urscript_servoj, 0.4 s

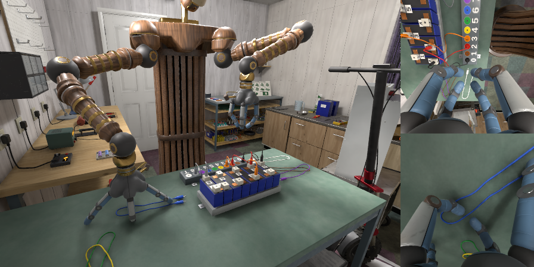R joints 56 83 -122 92 81 -59 38, 653 -394 0, 0 0 -100, 100 5 0, 23, tips 0 -22 163, 146 0 157, 0 21 163, -145 0 157. L joints 49 108 -107 136 90 -65 136, 480 170 250, 1 0 -100, -62 -78 0, 30, tips 0 25 179, 25 0 179, 0 -24 179, -25 0 179. Torso joints 441. Base. Camera 1296 -360 529, -89 33 -33, 34 94 1
servoj([0.9809, 1.4570, -2.1266, 1.6093, 1.4079, -1.0216, 0.6586]) # right
rq_move(225) # right
set_thumb([0.000, -0.022, 0.163]) # right
set_index([0.146, 0.000, 0.157]) # right
set_middle([0.000, 0.021, 0.163]) # right
set_ring([-0.145, 0.000, 0.157]) # right
servoj([0.8597, 1.8838, -1.8661, 2.3717, 1.5765, -1.1417, 2.3665]) # left
rq_move(216) # left
set_thumb([0.000, 0.025, 0.179]) # left
set_index([0.025, 0.000, 0.179]) # left
set_middle([0.000, -0.024, 0.179]) # left
set_ring([-0.025, 0.000, 0.179]) # left
set_torso([0.441])
set_base([0.000, 0.000, 0.0000])

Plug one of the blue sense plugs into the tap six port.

servoj([0.9790, 1.4549, -2.1271, 1.6074, 1.4052, -1.0205, 0.6602]) # right
rq_move(233) # right
set_thumb([0.000, -0.017, 0.163]) # right
set_middle([0.000, 0.017, 0.163]) # right
set_ring([-0.146, 0.000, 0.157]) # right
servoj([0.8595, 1.8835, -1.8662, 2.3709, 1.5770, -1.1418, 2.3658]) # left
set_thumb([0.000, 0.025, 0.178]) # left
set_middle([0.000, -0.025, 0.179]) # left
